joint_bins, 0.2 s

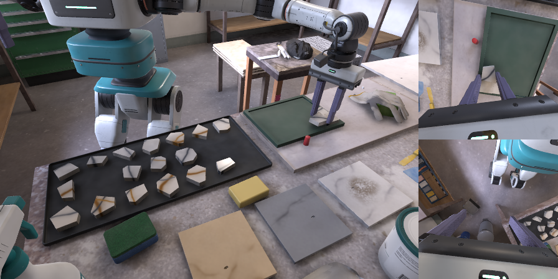R joints 132 49 -98 121 -54 97 -109, 321 -188 292, 0 0 -100, 0 100 0, 128. L joints 108 115 -104 74 -98 90 -77, 163 738 59, 0 0 -100, -60 -80 0, 43. Torso joints 307. Camera 870 540 508, -75 -17 -64, -21 98 -2

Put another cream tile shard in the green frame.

128 128 128 128 128 128 128 255 128 128 126 126 129 125 127 76 128
